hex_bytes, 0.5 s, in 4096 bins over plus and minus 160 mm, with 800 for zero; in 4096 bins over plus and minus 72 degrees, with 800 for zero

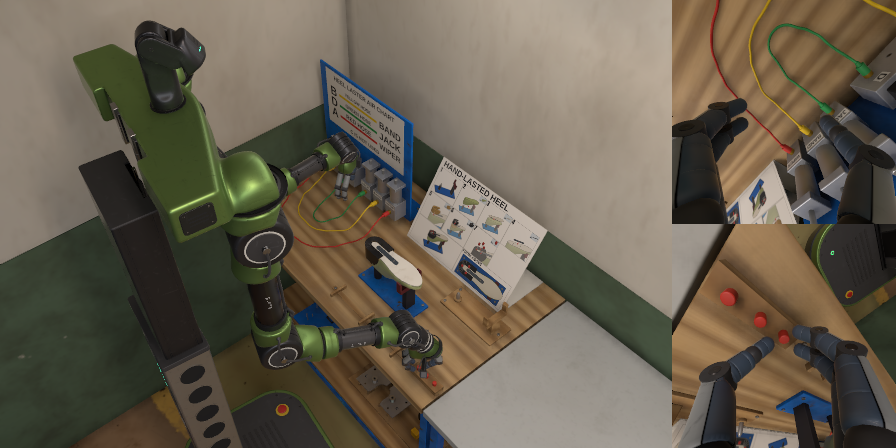R 130 1671 1054, -10 98 18, -99 -11 5, 20, tips 0 -19 145, 12 18 147, -12 18 147. L -59 1546 1662, -8 100 3, 36 0 93, 80, tips 0 49 146, 12 -48 147, -12 -48 147. Base. Camera 2506, -4 72 69, 100 6 0

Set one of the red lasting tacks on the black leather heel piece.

800800800800800800FF780082E7F68007B080280079A8008008008008008008005D0800800800800800800800800800800800800
